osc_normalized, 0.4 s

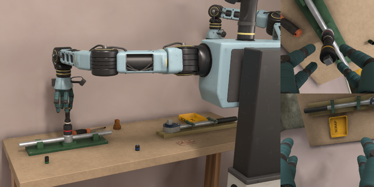R 539 -182 366, 0 0 -100, 0 100 0, 112, tips 19 -66 131, 19 66 131, -19 66 131, -19 -66 131. L 420 600 171, 0 -1 -100, -91 41 -1, 40, tips 19 28 131, 19 -28 131, -19 -27 131, -19 27 131. Base. Camera -997 817 568, 91 -36 -23, -36 -93 3

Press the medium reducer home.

[0.000, 0.000, 0.000, 0.000, 0.000, 0.000, -1.00, 0.000, 0.000, 0.000, 0.000, 0.000, 0.000, 0.000, 0.000, 0.000, 0.000, 0.000, 0.000, -0.005, -0.010, -0.279, 0.000, 0.000, 0.000, 0.29, 0.000, 0.000, 0.000, 0.000, 0.000, 0.000, 0.000, 0.000, 0.000, 0.000, 0.000, 0.000, 0.000, 0.000, 0.000]
